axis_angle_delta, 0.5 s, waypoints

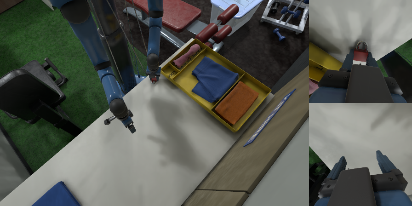R 410 -337 158, 11 0 -99, 98 -14 10, 94. L 233 40 13, 0 0 -100, -82 -57 0, 39. Base. Camera 783 -437 1206, -31 26 -91, 70 71 -4

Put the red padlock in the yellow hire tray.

right position: 0.0 0.0 0.0
left position: 0.1 0.5 4.0; rotation: -0.02 0.00 -1.00 2.5; gripper: 2.9
